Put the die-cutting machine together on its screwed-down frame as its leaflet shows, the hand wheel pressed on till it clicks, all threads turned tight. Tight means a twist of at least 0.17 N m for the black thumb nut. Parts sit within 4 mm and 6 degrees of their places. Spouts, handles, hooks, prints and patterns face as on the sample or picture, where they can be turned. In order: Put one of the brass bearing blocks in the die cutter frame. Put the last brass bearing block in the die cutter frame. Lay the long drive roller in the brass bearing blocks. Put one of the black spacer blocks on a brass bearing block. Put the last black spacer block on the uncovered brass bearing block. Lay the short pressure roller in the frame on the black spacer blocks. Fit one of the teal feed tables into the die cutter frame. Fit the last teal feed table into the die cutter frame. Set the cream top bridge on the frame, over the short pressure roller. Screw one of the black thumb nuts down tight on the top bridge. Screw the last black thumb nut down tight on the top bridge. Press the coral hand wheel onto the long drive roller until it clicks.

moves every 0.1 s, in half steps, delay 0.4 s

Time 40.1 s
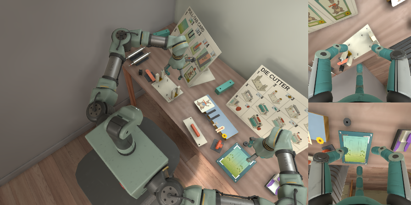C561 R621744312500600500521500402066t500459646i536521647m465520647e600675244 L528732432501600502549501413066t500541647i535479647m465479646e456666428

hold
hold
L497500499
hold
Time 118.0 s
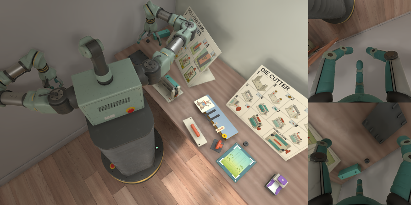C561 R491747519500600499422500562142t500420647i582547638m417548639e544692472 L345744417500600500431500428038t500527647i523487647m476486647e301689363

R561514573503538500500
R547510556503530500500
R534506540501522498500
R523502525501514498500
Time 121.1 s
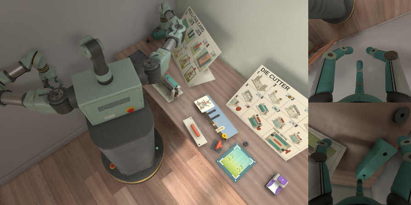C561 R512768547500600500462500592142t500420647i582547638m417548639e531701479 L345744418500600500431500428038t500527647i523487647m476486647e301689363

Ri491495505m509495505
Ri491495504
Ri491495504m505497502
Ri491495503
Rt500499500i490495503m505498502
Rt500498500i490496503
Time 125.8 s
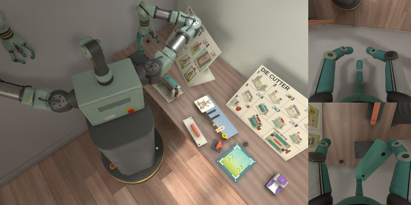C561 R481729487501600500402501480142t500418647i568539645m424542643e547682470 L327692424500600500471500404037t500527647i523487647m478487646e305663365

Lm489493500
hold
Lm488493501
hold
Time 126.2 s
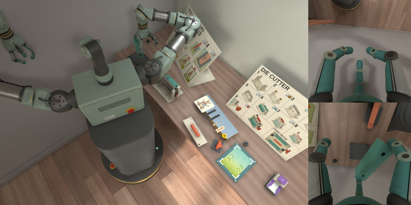C561 R479730484500600500404500472142t500418647i568539645m424542643e546682470 L327692424500600500471500404037t500527647i523487647m478487647e304663365

Lm488493501
Lm488493501
hold
R497498500 Lm488493501
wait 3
R500498500 L505500491
L521506479500504500500
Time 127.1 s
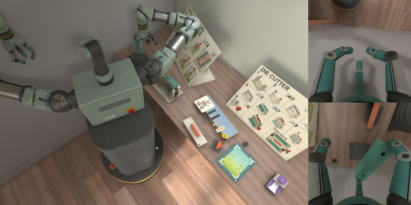C561 R479730484500600500404500472142t500418647i568539645m424542643e546683470 L328692424500600500471500404038t500527647i523487647m477486647e304663365

L548528465500510500500
L573554458500520500500m498499500
L585580465500528500500m507504500e491548513
L585596484500534500500m510506499
L580604502498538499500
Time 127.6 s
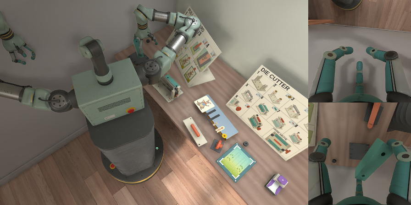C561 R479731485500600499404500472142t500418647i568539645m424542643e546683470 L328692423500600500471500404043t500527647i523487647m470483647e304663364

L571606516500538497500
L560596520500536497500
L548582520501530498500
L535560514501522498500
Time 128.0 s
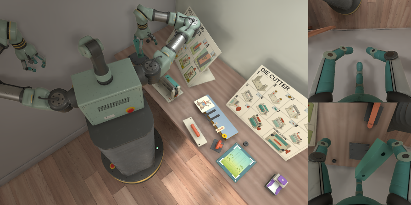C561 R479731484500600500404500472142t500418647i568539645m424542643e547683470 L342705418499600500456500410041t500527647i523487647m473484647e302672367

L525542511501516498500
L515526507500510500500
L509514505500506500500
L504506501
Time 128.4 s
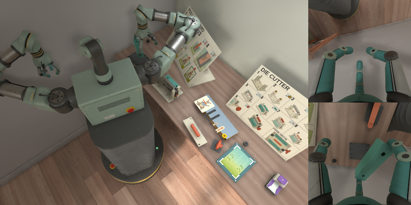C561 R479731485500600499404500472142t500418647i568539645m424542643e547683470 L351720421500600500440500420039t500527647i523487647m476486646e303678374

hold
hold
L500498497
hold
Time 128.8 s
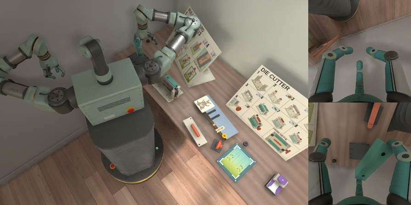C561 R479731485500600499404500472142t500418647i568539645m424542643e547683470 L354726423500600500435500424039t500527647i523487647m476486646e303682377

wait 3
B498500495
B493499485
B488498474
B483498464
B479498454
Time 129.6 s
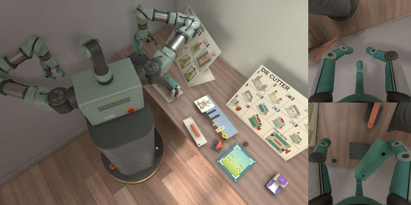C561 R479731485500600499404500472142t500418647i568539645m424542643e547683470 L354726423500600500434500425039t500527647i523487647m476486646e303682377

B475498444
B472498436
B469498430
B466497425
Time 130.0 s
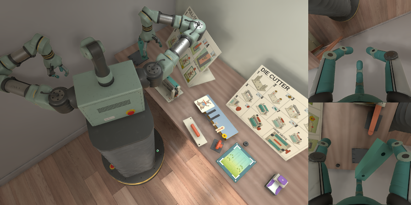C561 R488731479500600499402500479142t500418647i568539645m424542643e555683459 L360727426500600500430500429039t500527647i523487647m476486646e306682383

B464497420
B463498417
B462498416
B462497417
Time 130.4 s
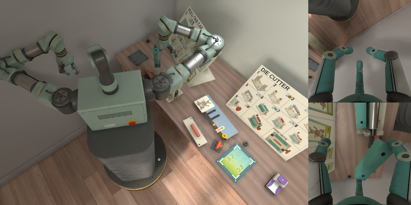C561 R512731459500600499400500496142t500418647i568539645m424542643e575683428 L377726430500600500418500443039t500527647i523487647m476486646e316682397

B463497418
B465498421
B467498426
R496496500500498498500 B470498433
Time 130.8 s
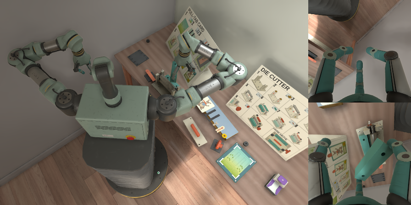C561 R538731427499600500402500520142t500418647i568539645m424542643e592683382 L400726430500600500407500463039t500527647i523487647m476486646e333682413

B473498440
B477498448
B481498457
B485498467
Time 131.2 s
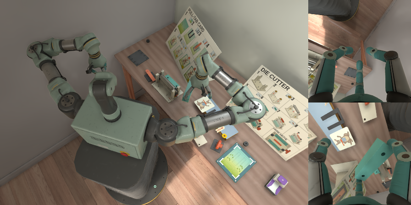C561 R556731391499600500409500541142t500418647i568539645m424542643e597683336 L421726425500600500401500485039t500527647i523487647m476486646e352682424

B490499478
R498498500 B495499489
hold
hold
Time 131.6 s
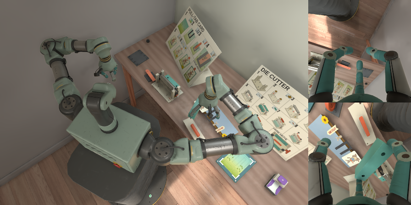C561 R562730364500600500416500554142t500418647i568539645m424542643e595683304 L434726419500600500400500501039t500527647i523487647m476486646e366682429

hold
hold
hold
R490488510500492500500
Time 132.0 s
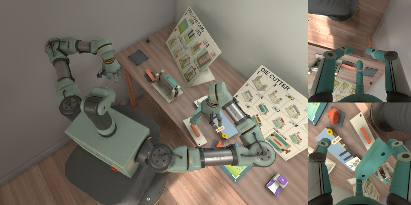C561 R563731357500600500418500558142t500418647i568539645m424542643e593683295 L438726417500600500400500505039t500527647i523487647m476486646e371682429

R481482528500484500500
R464480556500470500500
R448480578500462500500
R437484594500454502500
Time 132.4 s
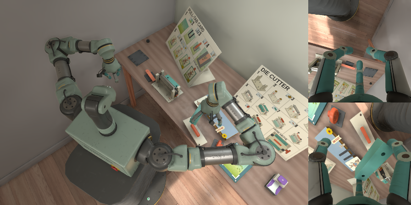C561 R563731357500600500418500558142t500418647i568539645m424542643e593683295 L438726418500600500400500505039t500527647i523487647m476486646e370682429

R432488599500450502500
R432492601500448502500
R432494601500448502500
R433496603500450502500
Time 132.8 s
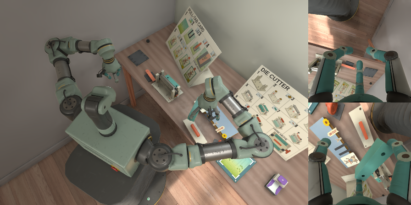C561 R559728365500600499411500546142t500418647i568539645m424542643e593680305 L438726418500600500400500505039t500527647i523487647m476486646e370682429

R433496603502450500500
R432498601502450500500 L500498498
R430500601502448500500
R432502601500448502500
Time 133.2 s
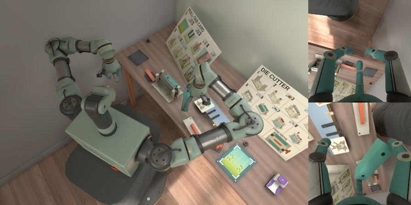C561 R548727382499600499402500519142t500418647i568539645m424542643e587678325 L438727418500600500400500505039t500527647i523487647m476486646e370682429

R432504601500448502500
R434506601500450502500
R434510599500450500500
R439514592500454500500
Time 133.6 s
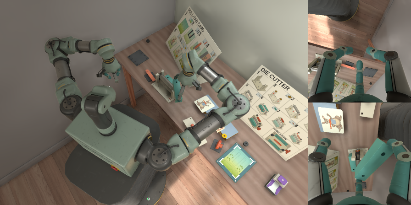C561 R537727399500600499401499490142t500418647i568539645m424542643e578675343 L438727418500600500400500505039t500527647i523487647m476486646e370682429

R447518580502458500500
R461520561502468502500
R473522540502476502500
R486518521500484500500
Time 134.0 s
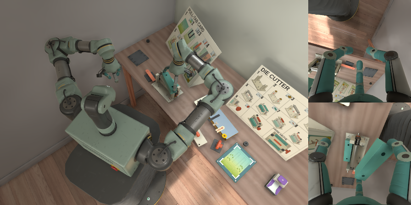C561 R525728416499600497408498461142t500418647i568539645m424542643e564673358 L438727418500600500400500505039t500527647i523487647m476486646e370682429

R493512507502490500500
R498506500
hold
hold
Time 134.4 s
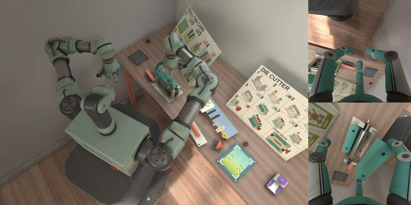C561 R518732428499600497418498443142t500418647i568539645m424542643e552674368 L438727418500600500400500505039t500527647i523487647m476486646e370682429

hold
hold
hold
R503496495
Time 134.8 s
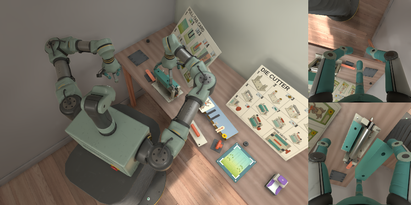C561 R517734430500600498420499440142t500418647i568539645m424542643e551676369 L438727418500600500400500505039t500527647i523487647m476486646e370682429

R503496493
hold
hold
R501496496
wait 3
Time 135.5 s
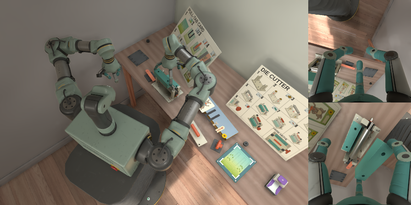C561 R517734429500600498420499440142t500418647i568539645m424542643e551676369 L438727418500600500400500505039t500527647i523487647m476486646e370682429

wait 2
R501516496498500500500
R501536496
R501558496
R502568498
R502574498
R502574498
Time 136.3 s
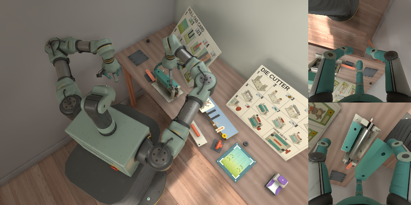C561 R517735429500600497420498440142t500418647i568539645m424542643e552676368 L438727418500600500400500505039t500527647i523487647m476486646e370682429

R501572496
R499568496
R499556496
R499544496
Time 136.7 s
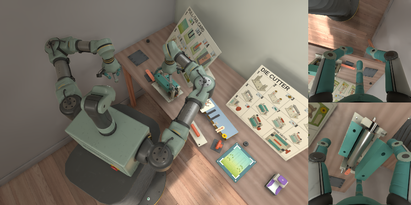C561 R517747429500600497420498440142t500418647i568539645m424542643e552683369 L438727418500600500400500505039t500527647i523487647m476486646e370682429

R501532496
R501526496
R501524496
R502522498
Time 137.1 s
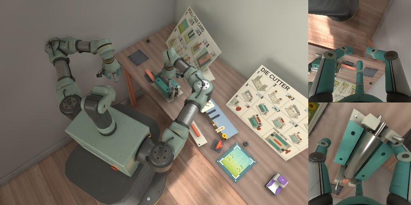C561 R517758429500600497420498440142t500418647i568539645m424542643e552690369 L438727418500600500400500505039t500527647i523487647m476486646e370682429

R500518498
R500512498
hold
hold
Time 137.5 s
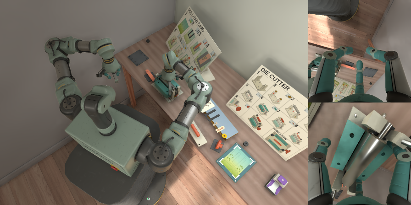C561 R517763429500600497420498440142t500418647i568539645m424542643e552694369 L438727418500600500400500505039t500527647i523487647m476486646e370682429

R502498498
hold
hold
Ri507504497m494504496
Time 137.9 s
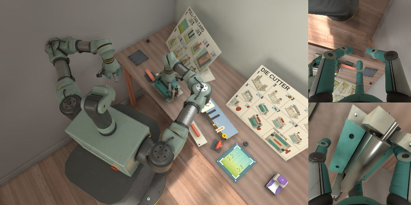C561 R517765429500600497420498440142t500418647i568539645m424542643e551696369 L438727418500600500400500505039t500527647i523487647m476486646e370682429

Ri509505496m492505495
Ri509505496m491505495
Ri509505495m492504495
Ri508504496m495501497
Ri506502497m500498500
Ri502499500m504495503
Ri498497503
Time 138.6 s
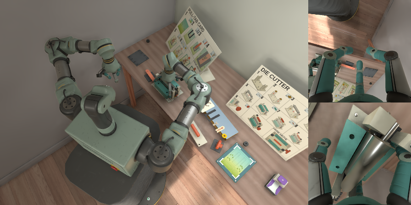C561 R517765429500600497420498440142t500418647i574543643m418546640e551696369 L438727418500600500400500505039t500527647i523487647m476486646e370682429

hold
hold
hold
R502484498
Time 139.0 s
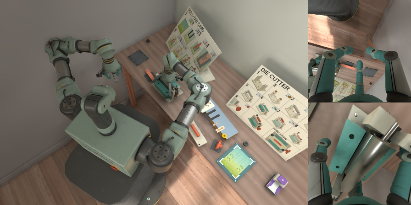C561 R517765429500600497420498440142t500418647i581545640m417545639e551696369 L438727418500600500400500505039t500527647i523487647m476486646e370682429

R502466498
R502434498
R501410496
R502394498
R501396494i501502499
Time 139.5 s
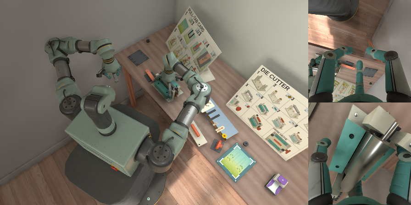C561 R517765429500600497420498440142t500418647i579544642m418544640e551696369 L438727418500600500400500505039t500527647i523487647m476486646e370682429

R504416487
R509436474
R526460444500504500500i500501500
R540474413500506500500e574498442
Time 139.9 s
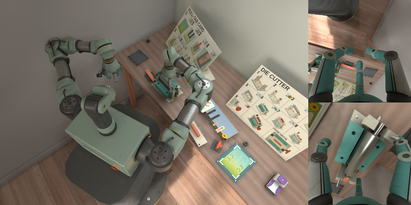C561 R518753429500600497420498440142t500418647i578543642m419543641e552687369 L438727418500600500400500505039t500527647i523487647m476486646e370682429

R555490385500508500500e594506420
R560498372500508500500e600516407
R563506365500510500500e594514400
R561510364500510500500
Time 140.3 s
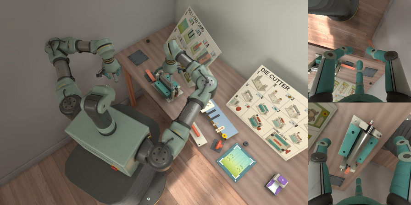C561 R519741426500600497420498440142t500418647i579545642m419542641e555679367 L438727418500600500400500505039t500527647i523487647m476486646e370682429

R561514366500510500500
R561516366500508500500
R563516365500508500500
R563518365500508500500
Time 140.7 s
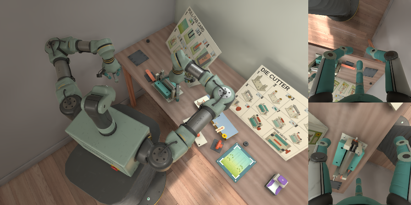C561 R528740407500600498417499444142t500418647i579545642m419542641e571681352 L438726418500600500400500505039t500527647i523487647m476486646e370682429

R561520366500508500500
R559522368500508500500
R555524377500508500500
R550524390500508500500
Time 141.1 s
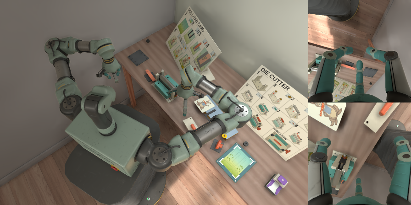C561 R538743385500600499414499448142t500418647i579545642m419542641e584683332 L438727418500600500400500505039t500527647i523487647m476486646e370682429

R538524415500506500500
R526522438
R515518462500502500500
R508514480
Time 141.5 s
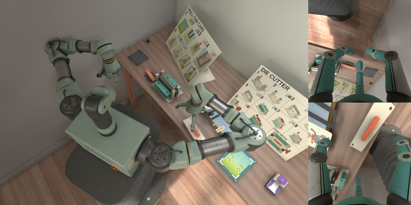C561 R549747363500600500412500452142t500418647i579545642m419542641e592686309 L438727418500600500400500505039t500527647i523487647m476486646e370682429

hold
hold
hold
hold
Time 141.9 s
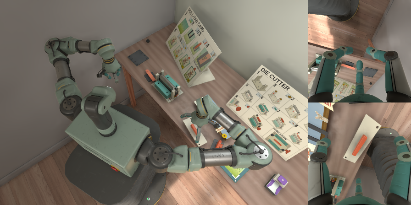C561 R554751352500600500411500455142t500418647i579545642m419542641e594689294 L438726418500600500400500505039t500527647i523487647m476486646e370682429

hold
hold
R496498501
hold
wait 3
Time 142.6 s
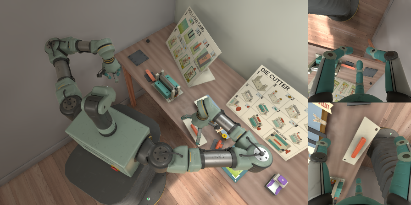C561 R555752351500600500411499455142t500418647i579545642m419542641e594689292 L438727418500600500400500505039t500527647i523487647m476486646e370682429

Rt500508500i484491505m519493506
R500502498t500512500i481489505m523491506
Ri483490504
R500504498t500507500i488493501m514493502
R498504500t500503500i490494500m511494500
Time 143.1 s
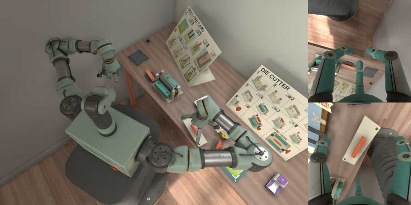C561 R554752351500600500411499455142t500418647i579545642m419542641e594689293 L438727418500600500400500505039t500527647i523487647m476486646e370682429

R498504500t500503500i490494500m510494500
R498504500t500503500i490494500m510495500
R500504498t500506500i490494500m511494500
R500504498t500509500i490494500m510494500
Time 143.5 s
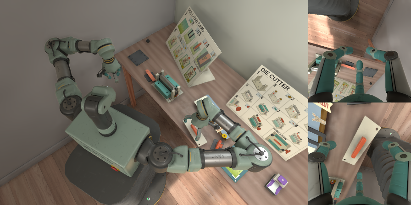C561 R554753351500600500411499455118t500431647i558533647m443532647e594690293 L438727418500600500400500505039t500527647i523487647m476486646e370682429

R500504498t500511500i490494500m510494500
R500504498t500511500i490494500m510494500
R498504498t500510500i490494500m510494500
R498504498t500509500i489494500m510494500
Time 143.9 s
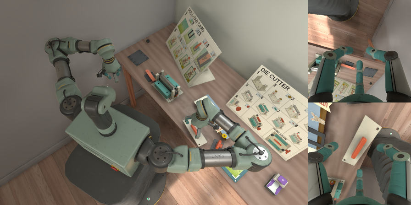C561 R554754351500600500411499455096t500436647i546526647m456526647e594690293 L438727418500600500400500505039t500527647i523487647m476486646e370682429

R498506498t500510500i491495500m505497500
R500506498t500512500i495498500m505498500
R500512498500502500500t500512500i497498500
R500526498t500506500m502499500
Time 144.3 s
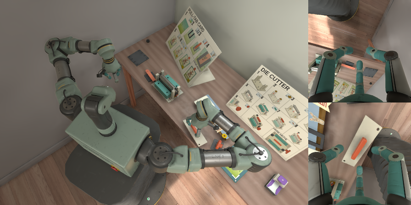C561 R554755351500600500411499455069t500450647i535520647m467519647e594691293 L438727418500600500400500505039t500527647i523487647m476486646e370682429

R499542496t500503498i493496498m506496498
R498546498t500504500i499500500m500499500
R498540498t500505499i496498499m504498499
R498528500t500508499i493496498m507496498
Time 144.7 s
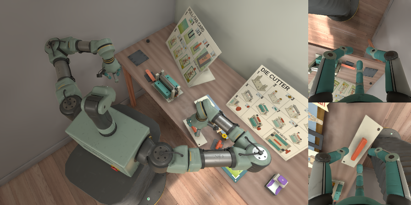C561 R554757351500600500410499455051t500463647i528516647m473516647e594691293 L438727418500600500400500505039t500527647i523487647m476486646e370682429

R500518498t500502500i502501500m498501500
Ri504502501m496502501
hold
hold
